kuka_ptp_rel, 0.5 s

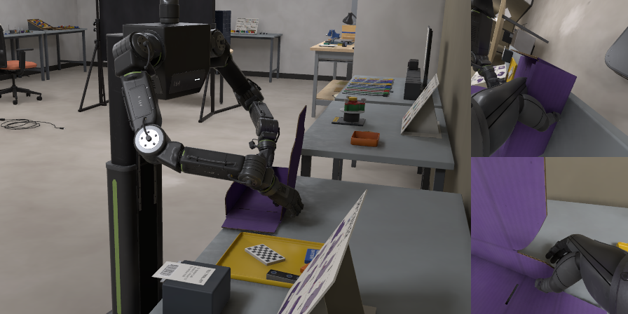R joints 29 24 -30 69 74 -56 -1, 550 -115 872, -28 58 -76, 94 32 -10, 40, tips 13 12 105, 17 65 106, 3 64 105, -10 66 103, -23 63 92. L joints 9 49 -50 115 46 -45 -48, 365 132 836, 34 8 -94, -3 100 7, 2, tips 15 -26 104, 17 -43 104, 4 -40 102, -10 -37 100, -22 -40 91. Torso joints 832. Base. Camera 1200 -1564 1458, -48 84 -27, 87 50 2

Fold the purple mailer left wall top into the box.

R: PTP_REL {A1 -0.06, A2 -0.10, A3 -0.06, A4 -0.01, A5 -0.09, A6 0.11, A7 0.03}
R: GRIP(22.2)
R: SET_thumb({thumb_x 0.1, thumb_y 6.8, thumb_z 0.0})
R: SET_index({index_x 0.0, index_y -9.0, index_z 0.0})
R: SET_middle({middle_x 0.0, middle_y -7.8, middle_z 0.0})
R: SET_ring({ring_x 0.0, ring_y -9.5, ring_z 0.0})
R: SET_little({little_x 0.1, little_y -7.6, little_z 0.0})
L: GRIP(0.0)
